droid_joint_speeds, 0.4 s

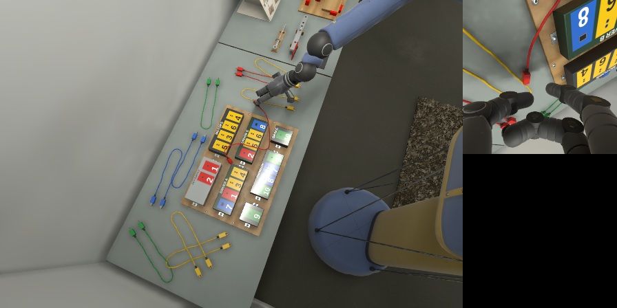R joints 52 54 -81 108 -32 -42 53, 787 -238 932, 58 16 -80, 36 83 43, 0, tips 0 -21 167, 15 18 178, -15 -26 119. Torso joints 939. Base. Camera 608 364 2005, 17 -27 -95, -92 -39 -5

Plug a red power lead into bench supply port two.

[-0.09, -0.05, -0.03, -0.12, 0.17, 0.03, -0.15, 1.00, 0.000, 0.000, 0.000, 0.000, 0.000, 0.000, 0.000, 0.000, 0.000, 0.000, 0.000, 0.000, 0.000]
